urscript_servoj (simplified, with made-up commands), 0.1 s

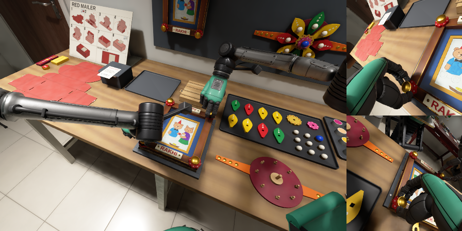R joints 97 56 -102 72 125 -95 -120, 475 -324 59, 1 -2 -100, -70 72 -2, 18, tips 15 29 124, 24 62 125, 6 63 125, -10 40 62, -21 39 55. L joints 106 12 -110 111 56 -87 119, 433 -46 59, 0 0 -100, -97 -24 0, 19, tips 16 -28 124, 24 -62 125, 6 -62 125, -10 -40 64, -21 -39 59. Torso joints 223. Base. Head -19 39. Camera 145 -29 472, 63 -26 -73, -33 -94 5
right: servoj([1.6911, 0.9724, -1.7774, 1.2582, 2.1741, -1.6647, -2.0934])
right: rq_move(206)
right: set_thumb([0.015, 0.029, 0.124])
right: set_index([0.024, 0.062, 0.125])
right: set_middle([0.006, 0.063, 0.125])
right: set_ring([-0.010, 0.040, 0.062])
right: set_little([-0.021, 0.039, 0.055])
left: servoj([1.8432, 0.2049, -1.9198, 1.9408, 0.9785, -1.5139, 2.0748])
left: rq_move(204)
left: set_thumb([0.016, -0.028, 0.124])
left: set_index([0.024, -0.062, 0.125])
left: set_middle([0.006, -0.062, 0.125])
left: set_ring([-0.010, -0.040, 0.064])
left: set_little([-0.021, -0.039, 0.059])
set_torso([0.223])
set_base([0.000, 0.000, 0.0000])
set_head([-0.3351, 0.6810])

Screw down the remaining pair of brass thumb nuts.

right: servoj([1.6899, 1.1646, -1.7660, 1.4379, 2.2408, -1.3549, -1.6559])
right: rq_move(248)
right: set_thumb([0.017, 0.050, 0.117])
right: set_index([0.021, 0.050, 0.121])
right: set_middle([0.006, 0.054, 0.121])
right: set_ring([-0.010, 0.040, 0.059])
right: set_little([-0.020, 0.040, 0.054])
left: servoj([1.8991, 0.3928, -1.9833, 2.0669, 0.8566, -1.1195, 1.6163])
left: rq_move(248)
left: set_thumb([0.018, -0.055, 0.115])
left: set_index([0.021, -0.048, 0.120])
left: set_middle([0.005, -0.050, 0.120])
left: set_ring([-0.009, -0.040, 0.061])
left: set_little([-0.020, -0.039, 0.056])
set_base([0.000, 0.000, 0.0005])
